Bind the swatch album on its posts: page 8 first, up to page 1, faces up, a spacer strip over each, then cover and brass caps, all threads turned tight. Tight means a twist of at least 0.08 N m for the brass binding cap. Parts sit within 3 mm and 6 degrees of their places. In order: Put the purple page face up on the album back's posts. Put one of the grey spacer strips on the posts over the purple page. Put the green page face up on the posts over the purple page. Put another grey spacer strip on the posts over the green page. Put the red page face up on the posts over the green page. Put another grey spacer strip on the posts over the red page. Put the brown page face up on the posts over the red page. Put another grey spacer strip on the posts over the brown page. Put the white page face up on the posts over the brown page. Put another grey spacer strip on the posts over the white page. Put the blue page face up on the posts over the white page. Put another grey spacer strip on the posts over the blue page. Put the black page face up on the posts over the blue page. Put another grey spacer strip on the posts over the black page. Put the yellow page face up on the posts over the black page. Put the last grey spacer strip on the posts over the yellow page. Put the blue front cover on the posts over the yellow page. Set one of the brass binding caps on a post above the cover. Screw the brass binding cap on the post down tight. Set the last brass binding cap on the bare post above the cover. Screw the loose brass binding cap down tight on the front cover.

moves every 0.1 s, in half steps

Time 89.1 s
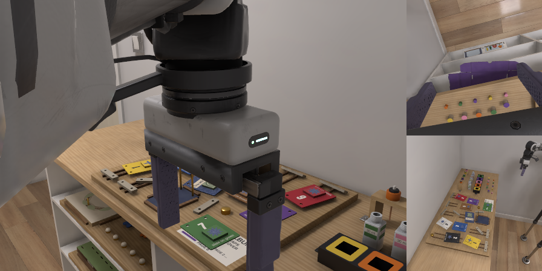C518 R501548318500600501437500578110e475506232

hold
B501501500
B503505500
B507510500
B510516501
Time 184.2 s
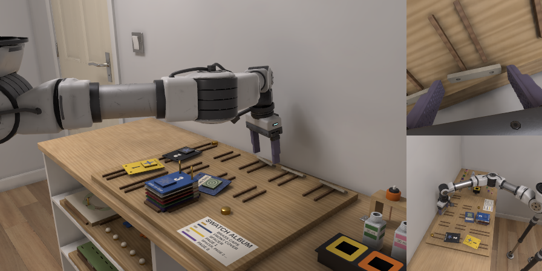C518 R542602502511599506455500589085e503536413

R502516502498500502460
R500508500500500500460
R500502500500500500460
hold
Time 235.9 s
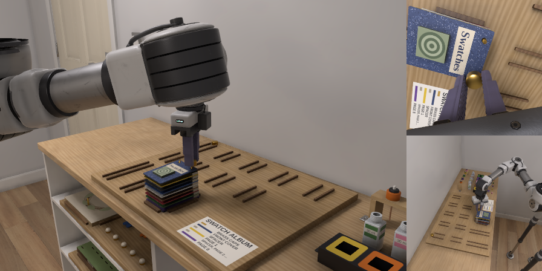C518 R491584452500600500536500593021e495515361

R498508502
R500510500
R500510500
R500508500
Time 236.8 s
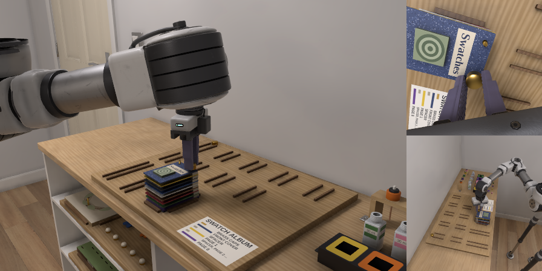C518 R491586452500600500537501593021e496516362

R500504502500598498500
R500504502500628498500
R500504500500630498500e496482502
R500504500502632500500
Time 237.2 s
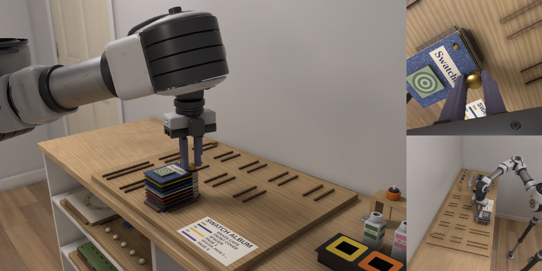C518 R491586452500600500594500533021e495512363

R500504500500632500500
R500504500500632500500
R500504500500630500500e494478506
R500504500500630500500e500502500
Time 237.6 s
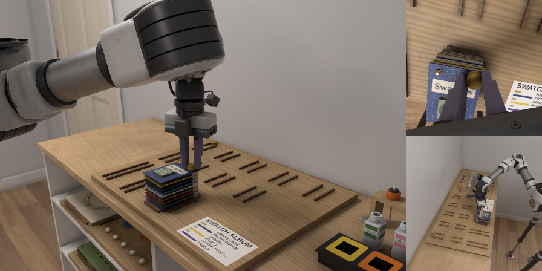C518 R491586452500600500585500447021e494507363

R500504500500630500500e502506500
R500504500500632500500e500498502
R500504500500632500500e502510500
R500504500498632500500e502506500
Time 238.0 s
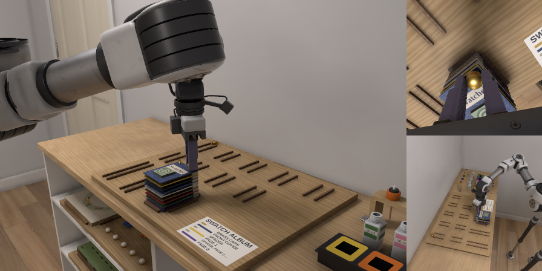C518 R491586452500600500511500401021e494508363

R500504500500630500500
R500504500500630500500e500500502
R498504500500626500500e504514498
R500504500500596500500
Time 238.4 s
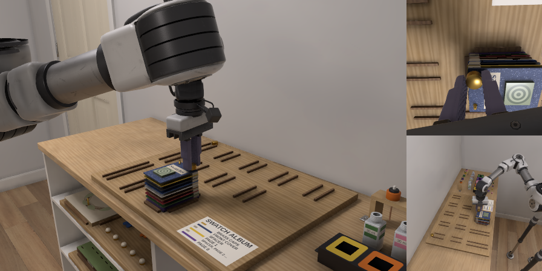C518 R491586452500600501431501427021e494508363

R500504500500562500510
R500504500498540500500
R500504500498532500500
R500504500500520500500
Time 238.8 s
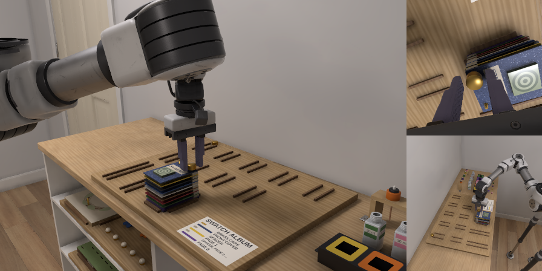C518 R491587452500600500414500449031e494507364

hold
hold
hold
hold
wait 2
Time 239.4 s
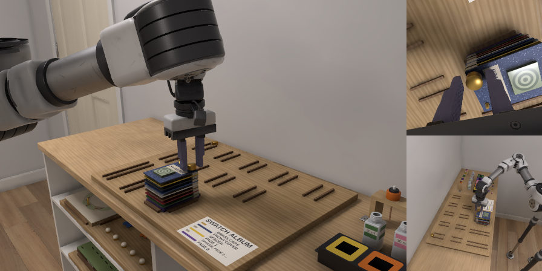C518 R491587452500600500413500450031e494507363

R500500500500454500500
R500500502500406500500
R500500502500380500500e508532494
R500500502500378500500
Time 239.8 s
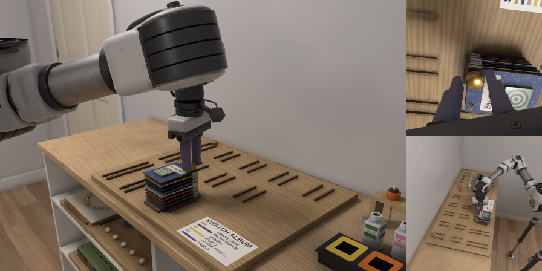C518 R491587452500600500458500409031e495510363

R500500500500378500500
R500500502500380500500
R500500500500380500500
R500500502500378500500
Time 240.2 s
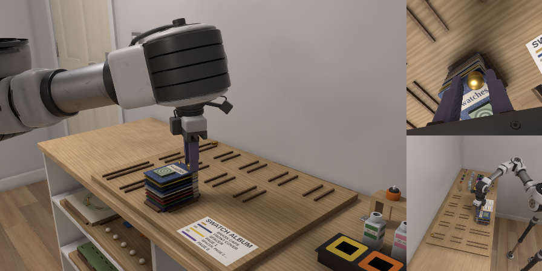C518 R491587452500600500540500408031e496515362

R500500500500378500500e504526496
R500500500500378500500
R500500500500378500500
R500500500500378500500
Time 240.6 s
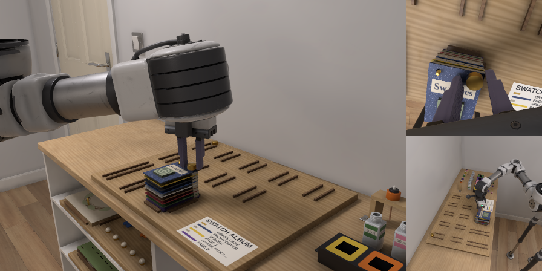C518 R491587453500600500595500469031e496520362

R500500500500380500500
R500500500500380500500
R500500500500378500500
R500500500500378500500
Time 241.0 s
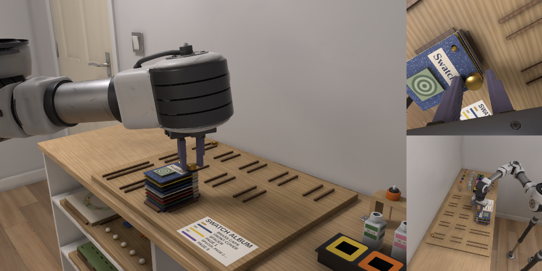C518 R491587453500600500587500550031e497523361

R500500500500378500500e502520500
R500500500500378500500
R500500500500378500500
R500500500500380500500
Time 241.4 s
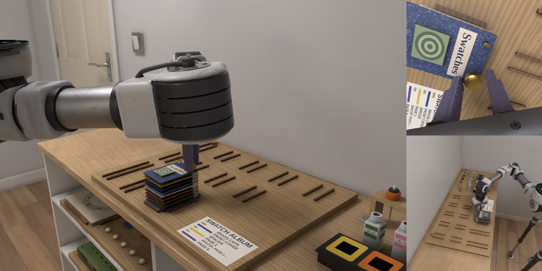C518 R491587452500600500520500598031e497526361

R500500500500380500500
R500500500500378500500
R500500500500378500500
R500500500498378500500
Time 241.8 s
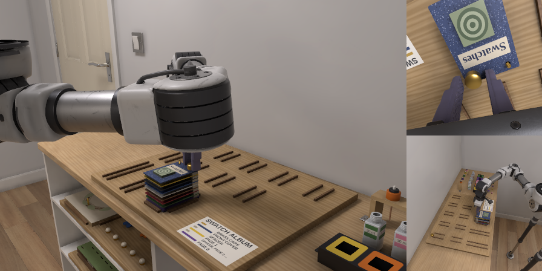C518 R491587452500600500441500580031e497529361

R500500500498378500500
R500500500500384500469
R500500500500418500500
R500500500500456500500
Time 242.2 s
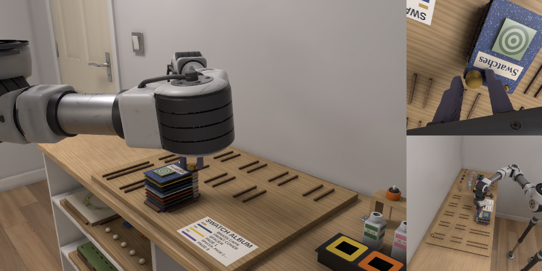C518 R491587452500600500403500525031e498530361

R500500502500484500500
hold
hold
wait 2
R500500500500550500500e500500498
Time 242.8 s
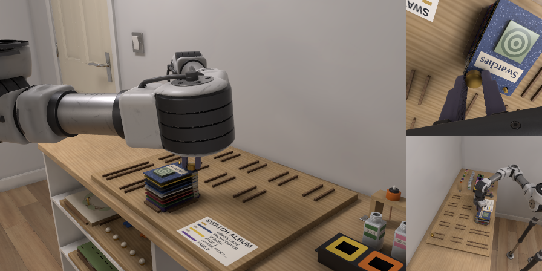C518 R491587452500600500402500522021e498530362

R500500500500600500500
R500500500500626500500
R500502500500628500500
R500502500500630500500e500496498
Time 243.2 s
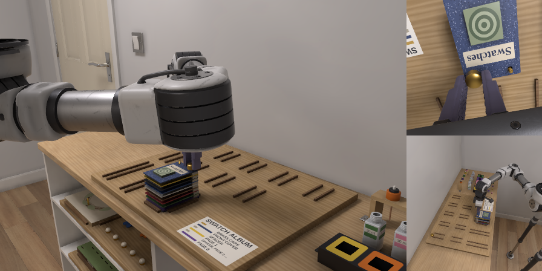C518 R491587452500600500444500583021e497528361

R500502500500630500500
R500502500500628500500
R498502500500628500500
R498502500500630500500
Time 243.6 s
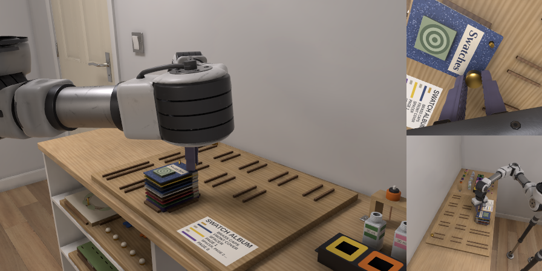C518 R491587452500600500530500595021e497527361

R498502500500630500500
R498502500500630500500
R498502500500630500500
R498502502500630500500
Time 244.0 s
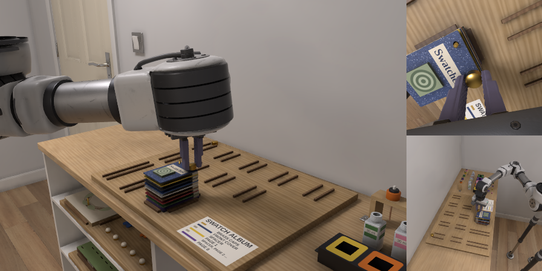C518 R491587452500600500593500536021e497523361

R498502502500630500500
R498502502500630500500
R498502502500628500500
R498502502500628500500
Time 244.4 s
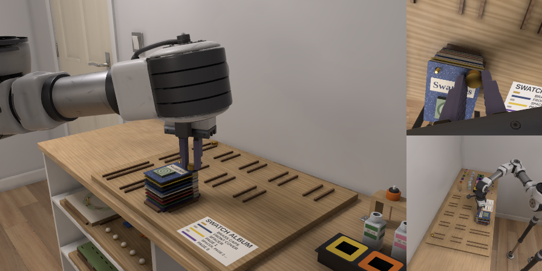C518 R491587452500600500586500449021e496519361

R498502502500630500500
R500502502500630500500e496484504
R500502502500630500500
R500502502500630500500
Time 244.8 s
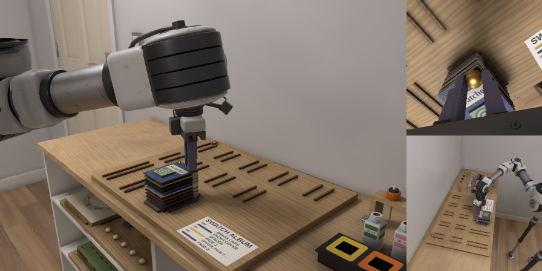C518 R491587452500600500514500401021e495515362

R500502502500628500500
R500502502500624500500
R500502500500616500510e496480506
R500502500500586500500
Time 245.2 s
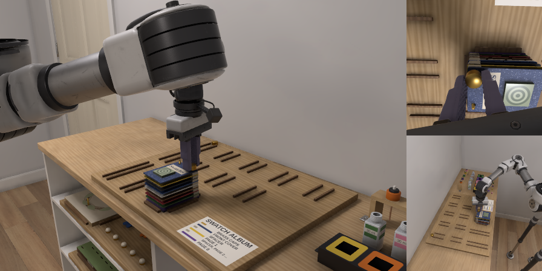C518 R491587452500600500435501424021e494510363

R500502500500552500500
R500502500500522500500
hold
hold
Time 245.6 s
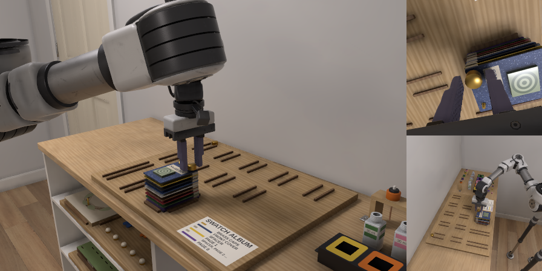C518 R491587452500600500419501442031e494509363

hold
hold
R500500500500450500500
R500500500500400500500
R502500500500372500500
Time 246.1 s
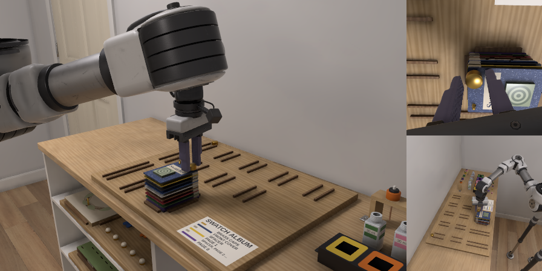C518 R491587452500600500451501413031e495510363

R502500500500372500500
R500500500500372500500e506528498
R500500500500370500500
R500500500500370500500
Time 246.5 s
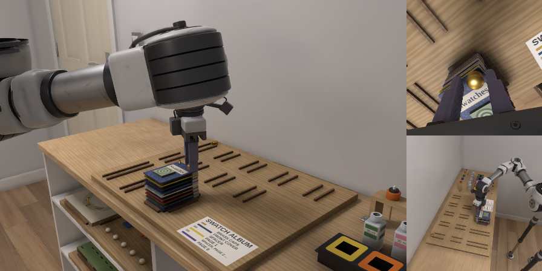C518 R491587452500600500537500407031e496516362

R500500500500370500500
R500500502500370500500
R500500502500370500500e506528500
R500500500500370500500
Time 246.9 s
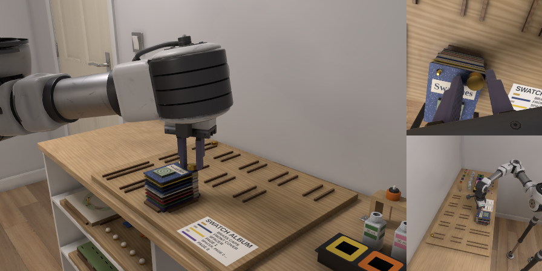C518 R491587453500600500596500471031e497520362

R500500500500372500500
R500500500500372500500
R500500500500370500500
R500500500500370500500
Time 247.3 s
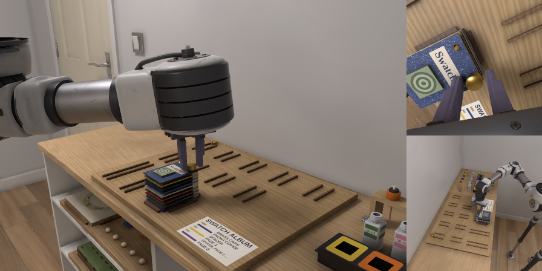C518 R491587453500600500582500557031e497524362

R500500500500370500500
R500500500500370500500e502522502
R500500500500370500500
R500500500500370500500
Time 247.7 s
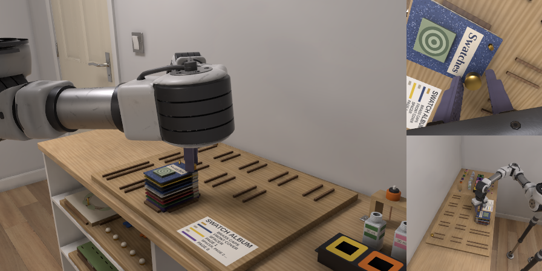C518 R491587453500600500507500600031e497527361

R500500500500372500500
R500500500500372500500
R500500500500370500500
R500500500500370500500
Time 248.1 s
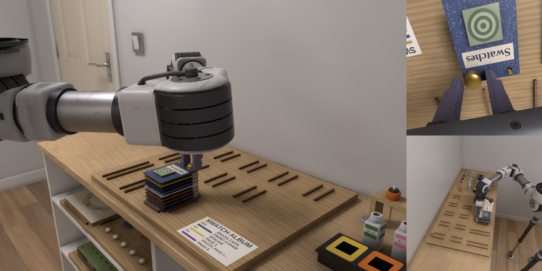C518 R491587453500600500426500568031e497529361

R500500500498378500469
R500500500498412500500e502510500
R500500500500452500500
R500500500500482500500
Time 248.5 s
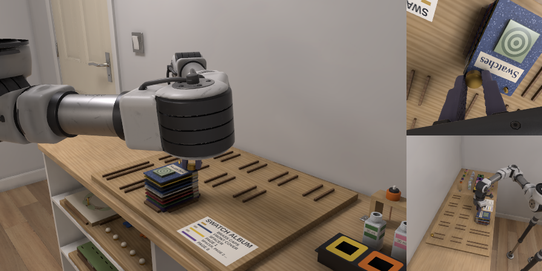C518 R491587453500600500402500521021e498531361

hold
hold
hold
hold
hold
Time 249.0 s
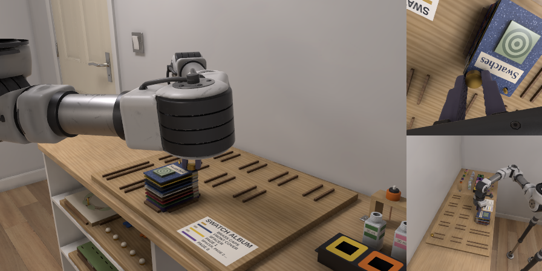C518 R491587453500600500402500520021e498531362

R500500500500550500500
R500500500500600500500
R500500500500628500500
R500500500500628500500
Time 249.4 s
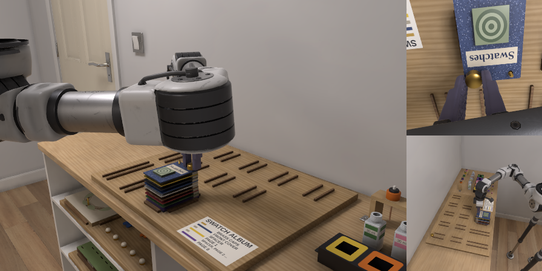C518 R491587452500600500435500576021e498529362

R500500500500630500500e500496498
R500500500500630500500
R498500500502630500500
R498500500502630500500
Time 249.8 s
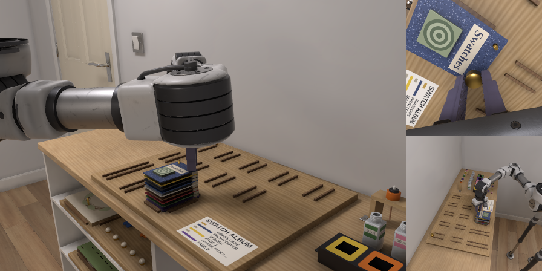C518 R491587452501600500519500598021e497527362

R498500500502630500500
R498500500500628500500
R498502500502628500500
R498502500502630500500
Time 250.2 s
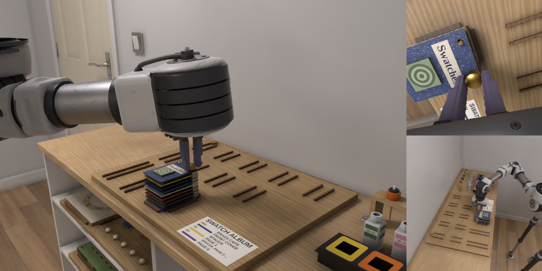C518 R491587452501600500588500547021e497524361

R498502502500630502500
R498500502500630502500
R498500502500630500500e498486500
R498500502500630500500
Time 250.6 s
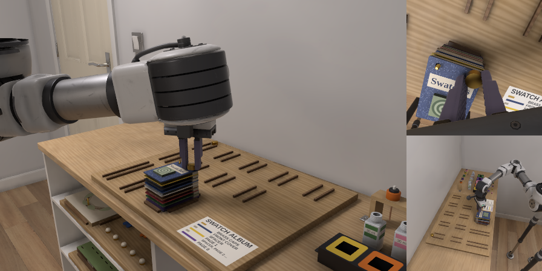C518 R491587452500600500592500460021e496520361

R498500502500630500500
R498500502500628500500
R500500502500628500500
R500500502500630500500e498484502
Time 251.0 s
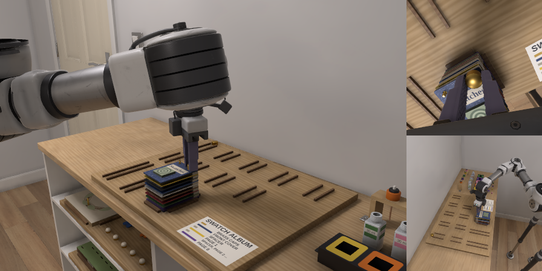C518 R491587452500600500527500404021e496516362

R500500502500630500500
R500500502500628500500
R500500502500624500500
R500500502500616500510
